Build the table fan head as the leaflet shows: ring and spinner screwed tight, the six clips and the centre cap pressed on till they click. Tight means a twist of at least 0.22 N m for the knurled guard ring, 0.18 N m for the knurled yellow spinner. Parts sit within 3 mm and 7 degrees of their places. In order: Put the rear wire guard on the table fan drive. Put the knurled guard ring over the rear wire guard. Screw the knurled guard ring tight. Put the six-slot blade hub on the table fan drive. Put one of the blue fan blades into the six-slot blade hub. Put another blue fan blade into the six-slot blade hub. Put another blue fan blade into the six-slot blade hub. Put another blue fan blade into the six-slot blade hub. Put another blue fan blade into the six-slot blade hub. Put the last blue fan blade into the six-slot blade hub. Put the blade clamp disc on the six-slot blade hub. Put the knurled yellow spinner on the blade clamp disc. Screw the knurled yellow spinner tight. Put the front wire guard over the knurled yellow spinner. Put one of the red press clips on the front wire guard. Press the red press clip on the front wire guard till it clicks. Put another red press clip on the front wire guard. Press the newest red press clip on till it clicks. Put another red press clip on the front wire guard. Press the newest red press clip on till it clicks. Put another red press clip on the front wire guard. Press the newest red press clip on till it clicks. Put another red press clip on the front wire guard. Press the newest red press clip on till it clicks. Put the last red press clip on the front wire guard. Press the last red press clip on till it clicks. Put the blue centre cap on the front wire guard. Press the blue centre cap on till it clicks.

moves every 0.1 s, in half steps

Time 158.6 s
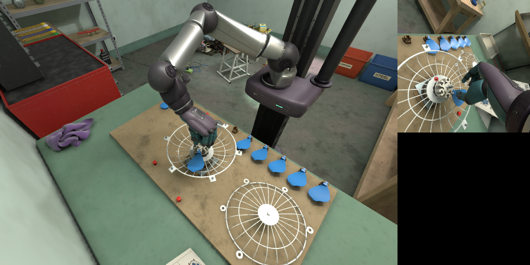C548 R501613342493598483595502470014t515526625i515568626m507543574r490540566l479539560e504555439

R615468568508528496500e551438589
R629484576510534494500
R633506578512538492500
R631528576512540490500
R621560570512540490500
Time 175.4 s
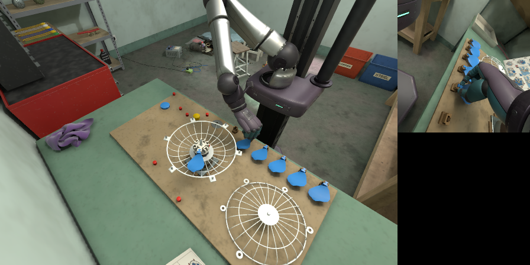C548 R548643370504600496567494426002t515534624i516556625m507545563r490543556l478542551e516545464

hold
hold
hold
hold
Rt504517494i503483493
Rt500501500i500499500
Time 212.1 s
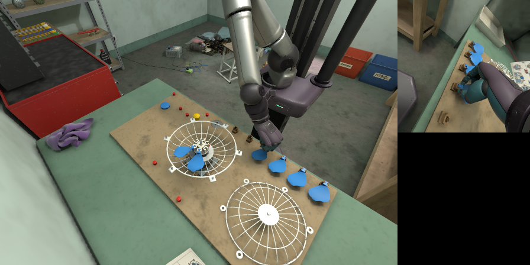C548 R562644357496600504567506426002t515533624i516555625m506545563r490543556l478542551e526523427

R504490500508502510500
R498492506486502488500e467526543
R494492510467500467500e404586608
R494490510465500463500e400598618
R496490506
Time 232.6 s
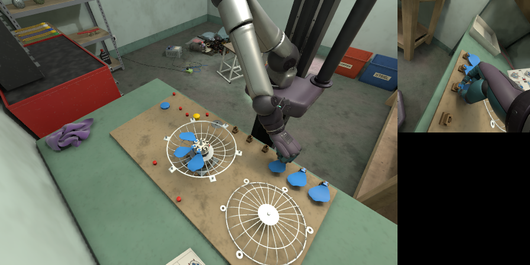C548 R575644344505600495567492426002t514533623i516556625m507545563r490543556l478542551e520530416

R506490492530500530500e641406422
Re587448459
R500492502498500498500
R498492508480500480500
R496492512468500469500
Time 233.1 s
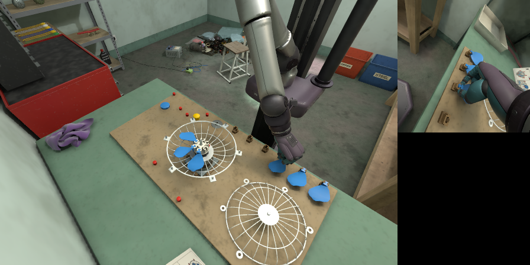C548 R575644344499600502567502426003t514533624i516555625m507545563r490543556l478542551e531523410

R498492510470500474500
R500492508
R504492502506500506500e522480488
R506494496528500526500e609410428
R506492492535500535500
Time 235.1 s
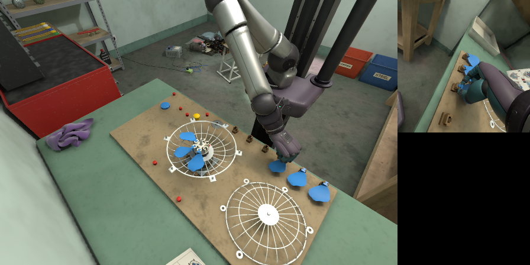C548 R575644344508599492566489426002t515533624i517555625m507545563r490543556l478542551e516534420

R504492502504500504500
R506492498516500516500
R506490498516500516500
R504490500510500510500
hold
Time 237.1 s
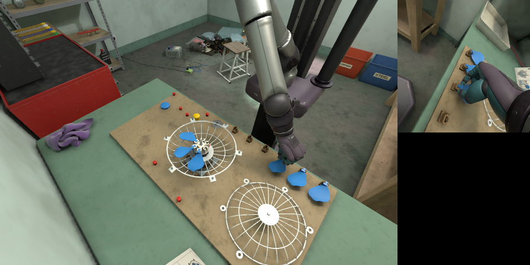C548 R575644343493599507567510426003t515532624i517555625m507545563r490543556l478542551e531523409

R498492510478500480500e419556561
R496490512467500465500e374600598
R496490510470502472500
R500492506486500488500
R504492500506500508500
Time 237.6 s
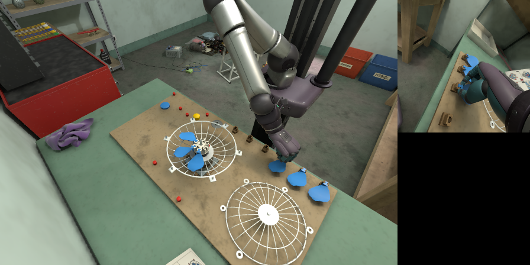C548 R575644344508599492566488426002t515533623i516555625m507545563r490543556l478542551e515536421

R506492498518500518500
R504490498
hold
hold
hold
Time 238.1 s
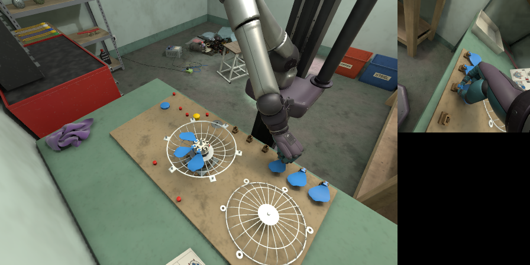C548 R575644344501600500567499426003t515533624i516555625m507545563r490543556l478542551e524527414

R502492500510500510500
R502492496518500518500
R502490496518500518500
R502490498508500508500
R498492506488502488500
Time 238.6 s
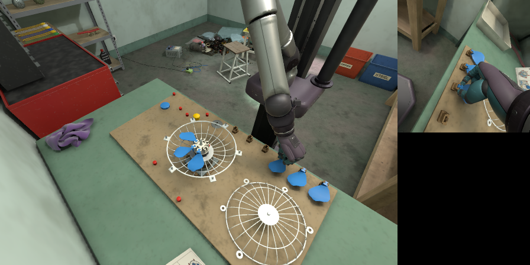C548 R575644343493599508567511427003t515532624i516555625m507545563r490543556l478542551e534521408

R496492512470500470500
R496490512467502467500
hold
R504492502498500502500
R506494496524500524500
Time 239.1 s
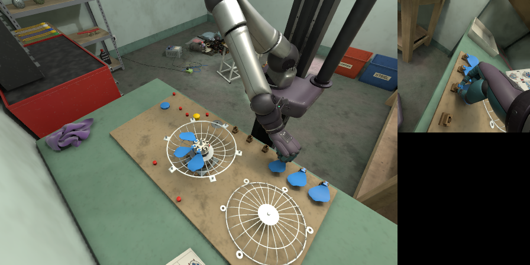C548 R575644344506600494567491426002t515533623i516555625m507545563r490543556l478542551e516535420

R506492492533500535500e637392410
R506490494528500528500
R502490500508500508500
R498492508482500482500e433544549
R496490512467502465500e372596594
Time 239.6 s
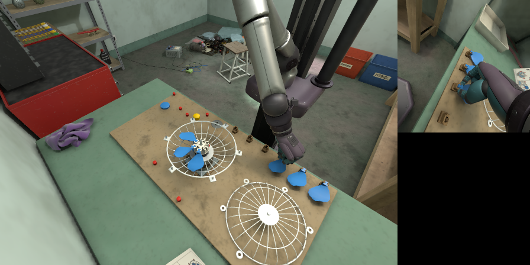C548 R575644344496600505567506426003t515532624i516555624m507545563r490543556l478542551e529524411

R496490512468502469500
R500490508484502486500
R504492502504500506500
R506496498516500516500
R504498496516500516500
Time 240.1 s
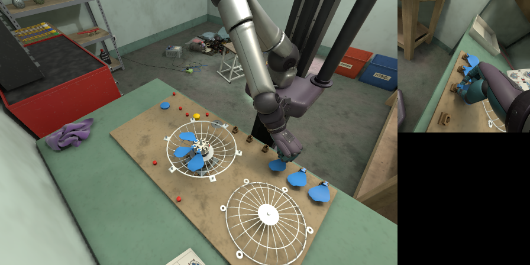C548 R575643344503600496567495426002t515533623i516555625m507545563r490543556l478542551e520530418

hold
hold
hold
hold
Rt504523491i504478489r500501499l500500499
Rt504515495i503486494m500500499l500501499
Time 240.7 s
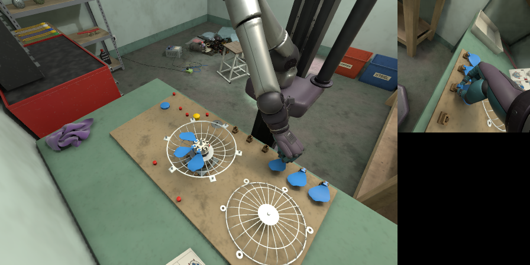C548 R575643344500600499567499426003t516532623i516555625m507545563r490543556l478542551e525526415

Rt503513496i502488495
hold
hold
hold
hold
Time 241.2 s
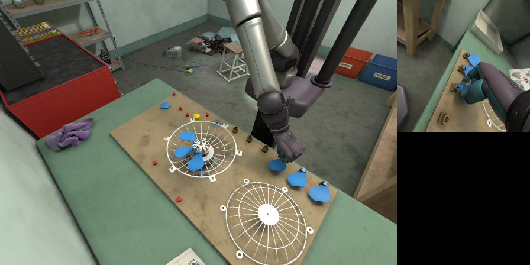C548 R575643344500600499567499426004t516531624i516555625m507545562r490543555l478543550e525526415

Rt503511497i501491497m500500501
Rt503509498i501493498e492508504
Rt503507498i501494498l501499501e484514508
Rt503506499i501495498e478518510
Rt502505499m500500501r500500501e478520510
Ri501496499r500499501e478522510
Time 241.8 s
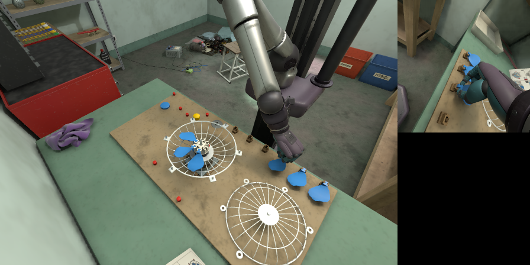C548 R575643344500600499567499426005t516531624i516556625m507545563r490543556l478542551e522528416

Ri500497499m500499502r500499502l500500501e476524512
Rt502505499e474526512
Rm500500502l501499502e472528512
R502500502r500500501e470532514
Rt501504499e466538515
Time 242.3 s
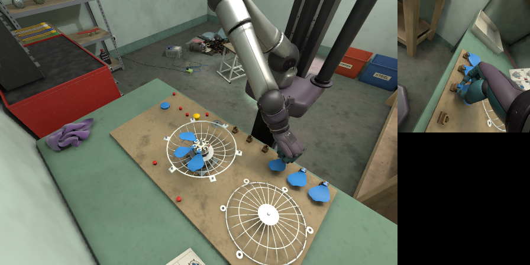C548 R575643344500600499567499426005t516531624i516556625m507545565r490542558l479541553e517534418

Re462546517
Rt502505499i501496499e458554519
R502500502500500500500t502504499i500497499m500499501e456562521
Rt502505499e452574523
R502498502t502506498i501494498e450586523
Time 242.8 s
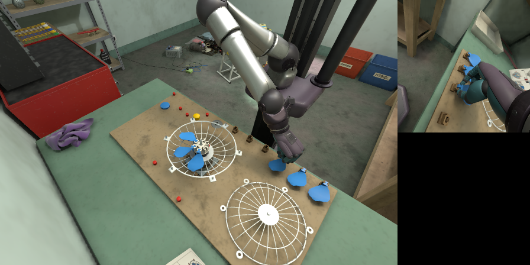C548 R575643344500600500567499426004t515531624i516556625m507544566r490542558l479541553e508545422

R500490502t502508498i501493498m500501499r500500499l500501499e462570521
R502482502t502509498i501492497m500501498r500500498e478542520
R502474502t502507499i501494498m500501498r500501498l500501498e494512516
R502470502t501503499i500497499l500500499
R492466504500506500500m499500500r500500501l500500501
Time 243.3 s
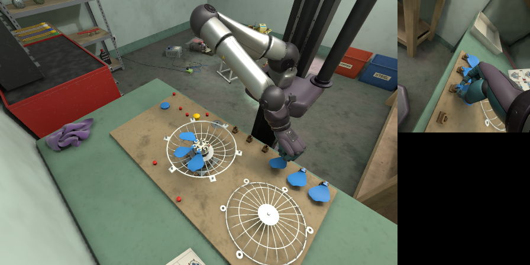C548 R575639344500600499567499426005t516531624i516556625m507545564r490543557l478542551e503554426

R480460504500516500500m500499501r500499502l501499502
R462452507500532500500t500504499m500499502
R448442509500548502500
R440436511498560502500
R440436511498568504500e597382570
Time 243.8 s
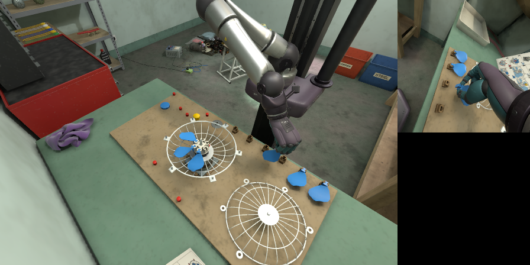C548 R567629345499600499547500412005t516530624i516556625m507544566r490542559l479541553e511541438

R444442511498570502500e615378554
R446448511500572502500e631380538
R446456509500572502500t500504499r500500501e648384520
R446462511500572504500t499504499e656396505
R446468509500572504500m500500501
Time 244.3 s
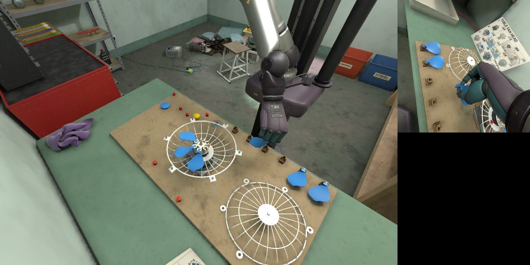C548 R556619347498600499503499400005t516530624i516556625m507544566r490542559l479541553e538517446

R446474509500572504500
R444478509500572502500
R442484509500574502500
R440488511502574502500e609470448
R440492511502572504500e589478439
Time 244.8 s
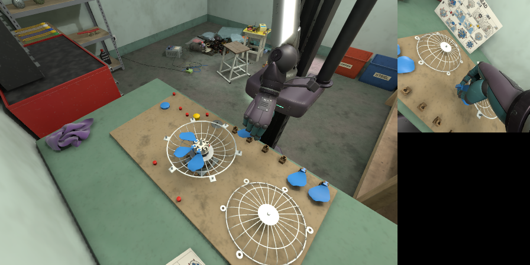C548 R544614348496600501453499412004t515531624i516556625m507544567r490542559l479541553e567504439

R442494509502568504500e545490449
R442494509502564504500
R442496509502562502500t501505499i501495498
R438498511502564502500t501506499i501494498m500500499r500500499
R434500511502568502500t501508499i501493498m500501498r500500498l500501499
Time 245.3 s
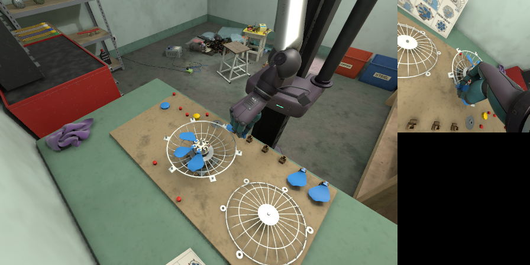C548 R532613350496600505417499444004t515531624i516556625m507544567r490542559l479541553e567504431

R430500513504572502500t500509498i501492498m500500497l500501498
R428500513504574502500t501510498i502491497m500500497r499501498
R426500513504572502500t501510497i502490496m500500498
R428502513504570502500t501511497i502488496r500501498e425532457
R428502513504564502500t501510497i501490497m500501499l500500499e431532461
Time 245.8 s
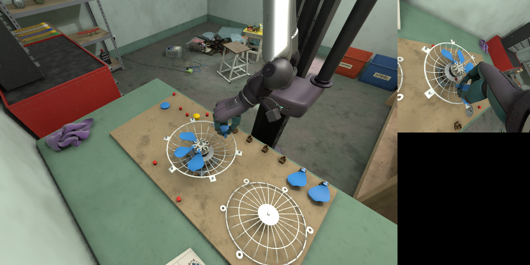C548 R518613352499600508400499492004t515531624i517555625m507544563r490543557l478542552e551509423

R430502513504558500500i501491497e439532467
R428506515502546500500t501508498i501492497e448530473
R432508515502534500500t501505499i501495498m500500501r500500501l500500501
R442510513500522500500m500499502r500499502l501500502
R460506509m500499503l501499502
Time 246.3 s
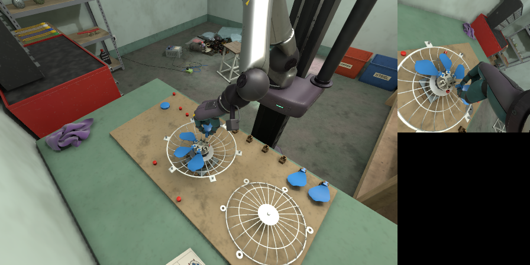C548 R502615355502599510404499529005t515531624i516556625m507545564r490543557l478542552e540515417

R478504506r500499502l501499502
hold
R498500502500500502500
hold
hold
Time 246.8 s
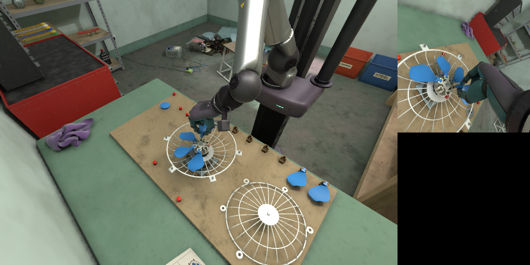C548 R499616355502599510405499531004t515531624i516556625m507544566r490542559l479541553e539516417

hold
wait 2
R502502500504498498500
R502506500506494494500
R502508500508492494500
R502508502506494494500
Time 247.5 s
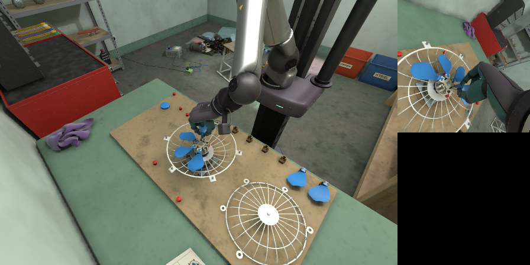C548 R499617355504599513404500528004t515531624i516556625m507544566r490542559l479541553e538516416

R502504502
R502502502502498498500
R500504502
R500510502
R500514502
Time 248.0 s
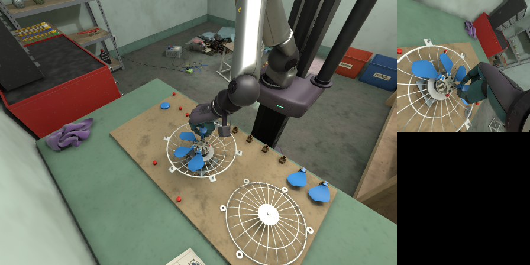C548 R499618355505599515404501526004t515531624i516556625m507544566r490542559l479541553e537517416

R500514502
R500510502
hold
hold
hold
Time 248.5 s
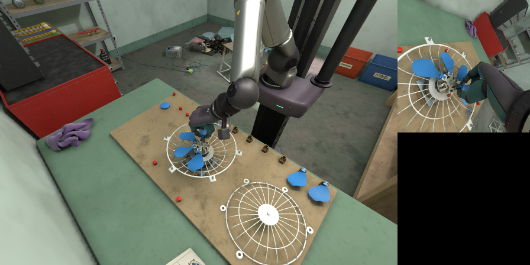C548 R499620355505599515404501526004t515531624i516556625m507544566r490542559l479541553e536518415

R502498502
hold
hold
hold
R502506502
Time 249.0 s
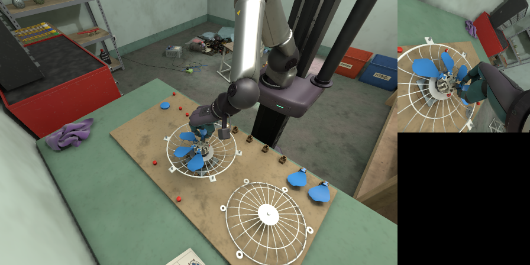C548 R499620355505599515404501526004t515531624i516556625m507544566r490542559l479541553e536518415

R502514502
R502520502
R500520502e484512494
R500514502
hold
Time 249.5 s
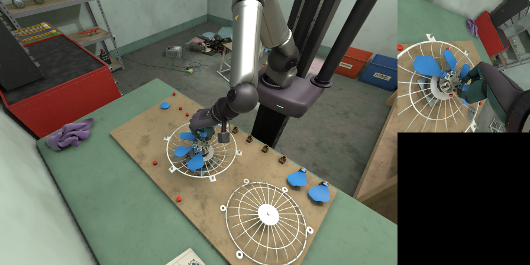C548 R499624355505599515404501526004t515531624i516556625m507544566r490542559l479541553e534520414

hold
R502500502
hold
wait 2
Rt500504499i500496499m500500501
Rt500501500i500499500
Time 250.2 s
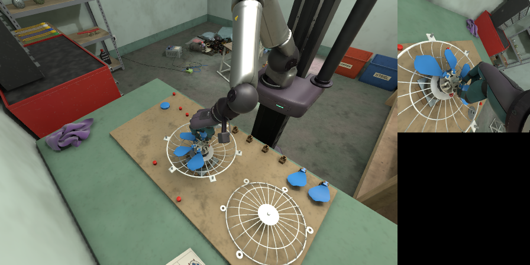C548 R499624355505599515404501526005t515531624i516557625m507544566r490542559l479541553e533520414

Rt500499500i500501500m500500499
Rt500497500i500503500m500500499
Rt500495500i500504500
Rt500496500
Rt501500500i499505500m500500502r500500502l500500502
Rt500502500l500498503
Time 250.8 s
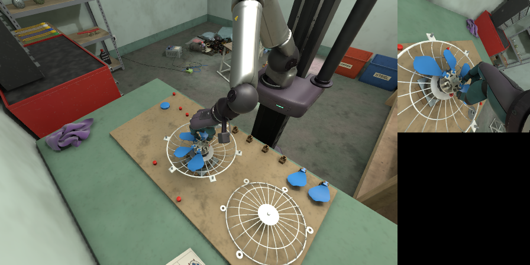C548 R499624355505599515404501526012t515526624i516561625m507544566r490542559l479540554e533520414

Ri499503500m500498505
Rr500500502l501499503
R500496502t500501500m499499504
R500484502r500500502
R500468502m500500502r500500502l500500502
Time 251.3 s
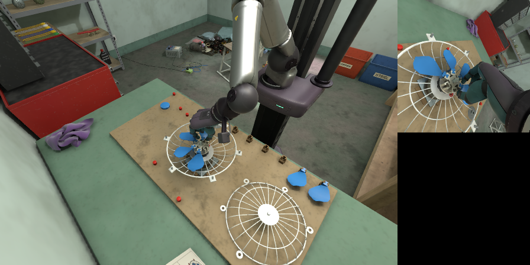C548 R499623355505599515404501526010t515529625i515564626m506542572r490542563l479539558e534519414

R500458502m500501502
R502456502r500500502
R500470502r500499501
Rm500501501
R500494502m500500501r500499501
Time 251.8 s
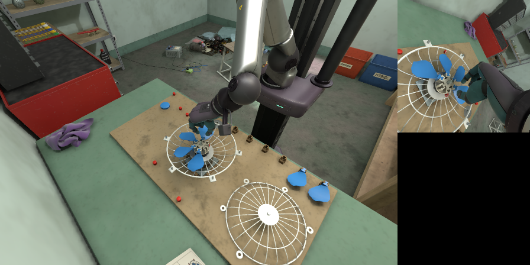C548 R499616355505599515404501526010t515529625i515564626m506543573r490541565l479539559e537517416

hold
hold
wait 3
R520498498498502500500t500496500i500504500
R542498491498504500500e506498492
R578496481498508502500t500497500e512496482
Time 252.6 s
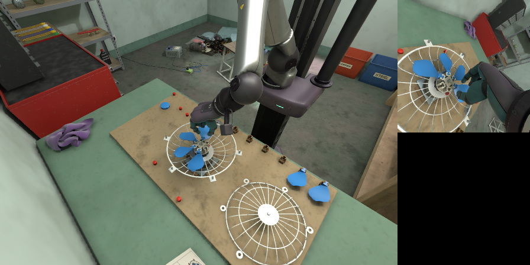C548 R502616354505599514404501527014t515526625i515567626m506543574r490540566l479539560e538516416

R604496474496512502500e516496470
R629494468496518502500e523496460
R641494466494522502500e525498450
R649496464494526502500e525504442
R651498464494528502500e523508436
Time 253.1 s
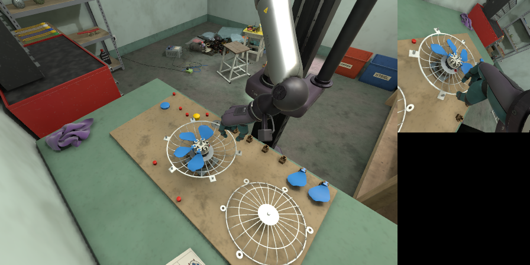C548 R527615348505599510408500539015t515525625i515568626m506543574r490540566l479539560e543515408

R651500464494528504500e523514428
R649504464494530504500e523518422
R647516466492530504500e523528412
R645532466494530504500e538530405
R637554468494530504500e558530399
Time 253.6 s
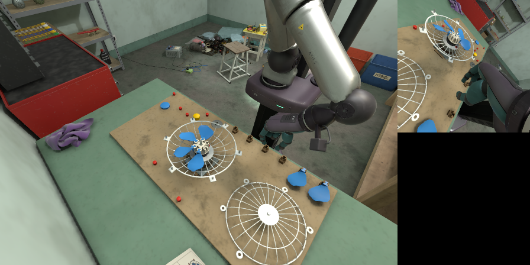C548 R557618340503600504418500558015t515525625i515568626m506543574r490540566l479539560e548520391

R628572470494528504500e584528401
R612580476494524504500e597526412
R598580478496518502500e603524424
R580568481496514502500e597522440
R566558485496510500500e585520453
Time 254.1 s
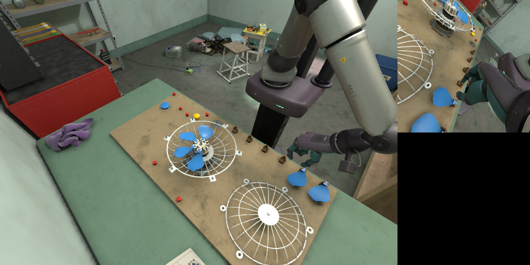C548 R579632334500600501428499570015t515525625i515568626m506543574r490540566l479539560e567525373

R548542491e565516469
R534530495498504500500e546514479
R518516498
hold
hold
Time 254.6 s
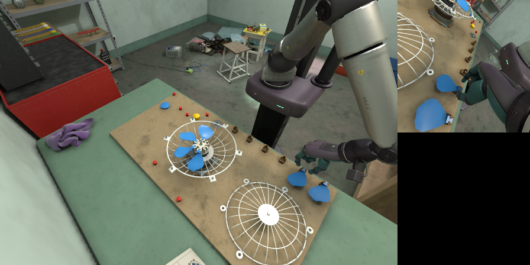C548 R588640332500600500431500573015t515525625i515568626m506543574r490540566l479539560e576528369

hold
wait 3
R500510502
R500522502500502500500e512510488
R500528502e520512486
R500526502e522510488
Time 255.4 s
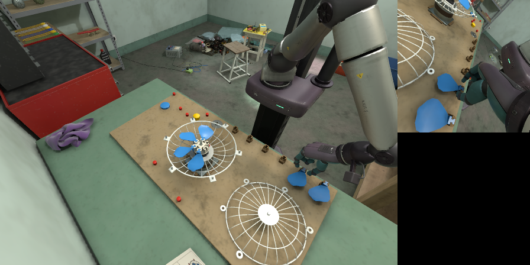C548 R588642332500600500432500573015t515525625i515568626m506543574r490540566l479539560e578529367

R500516502e514506492
Re508504496
R500502502
hold
hold
Rt500506500i500495500
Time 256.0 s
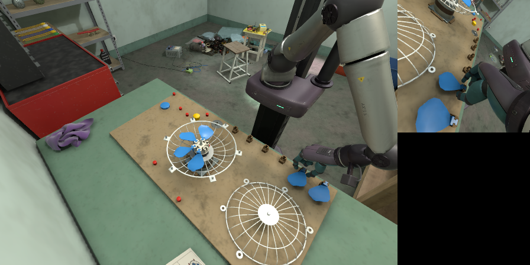C548 R588645332500600500432500573015t515525625i515568626m506543574r490540566l479539560e580530367

hold
Rt500506500i500494500
Rt500505500i500494500
Rt500500499i501494500
Rt500499500i501494500
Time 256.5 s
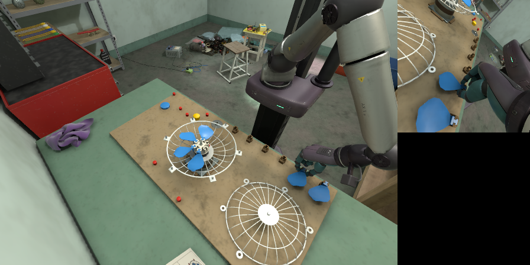C548 R588645332500600500432500573006t515531625i516560626m506543574r490540566l479539560e580530367

Rt500507498i501494498
Rt501516496i502488495m500500497r500500498l500501498
Rt501519494i502486494r500500497l501500497
Rm500500497l501500497
Rt501516495m500500497r500500497l501500497
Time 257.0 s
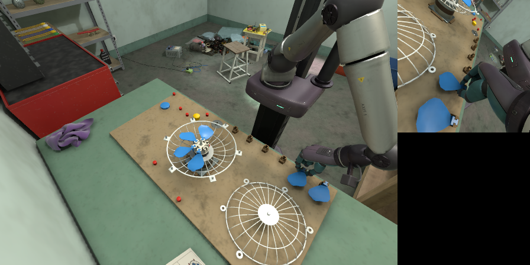C548 R588645332500600500432500573002t516533624i516557625m506543572r491540564l479539557e580530367

Rt502519493i503484493m500500497r499500497
Rt502522492i503481492m500500497l500500498
Rt503526490i504478490m500500497r500500497l500500498
Rt502522492i504481492m500500497l500500498
R500496504t503527489i505477489m500500497r500501497l500501498
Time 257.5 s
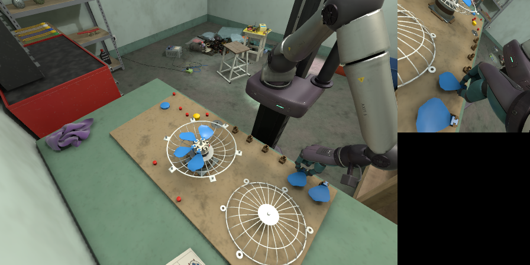C548 R588645332500600500432500573001t517534624i520557625m506544566r490540559l479539553e580530367

R500494502t503530487i504474487m500500497e510496502
R500492500504500504500t502532485i502471484l500501499e524502496
R502488498514500514500m500501498r500501499l500501499e548514487
R504486498518500518500e550522481
Rt504532485r500501499l500501499e538518485
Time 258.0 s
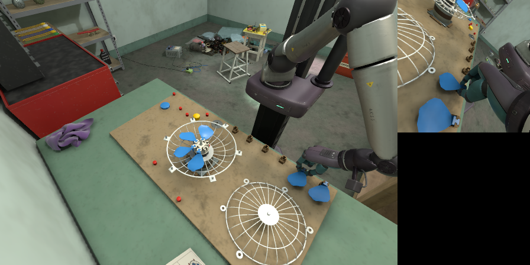C548 R588644331493600507432490573001t515534624i517557625m507545563r490542557l478541551e585531365

R500488504496500496500e516486514
R498488510472500474500e499442556
R496488512465500465500e487430570
R498488510472500474500e487448556
R502488504496500496500
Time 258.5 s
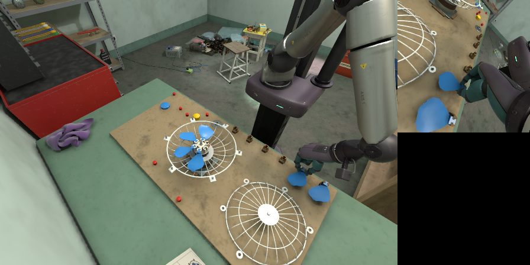C548 R588644332507600494432509573002t516534624i517556625m507545563r490542556l478542551e586524372

R504488496524500524500
R506488492533500535500
R504490494526500528500
R502490502502500504500
R498490510474500476500
